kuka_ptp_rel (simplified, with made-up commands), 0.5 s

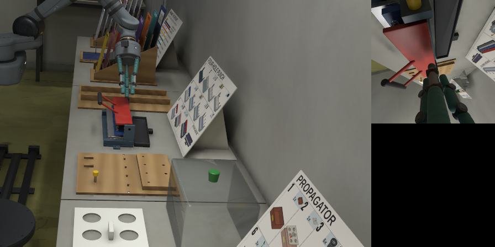R joints -45 58 39 97 -77 61 -106, 557 -183 129, 0 -71 -71, 87 35 -35, 25. Torso joints 711. Base. Camera 386 -2072 742, 20 91 -35, 98 -17 12

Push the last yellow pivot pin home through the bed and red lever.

PTP_REL {A1 -0.04, A2 -0.01, A3 -0.01, A4 0.01, A5 -0.02, A6 0.05, A7 0.03}
SET_base({forward 0.0, left -150.8, turn_left 0.10})
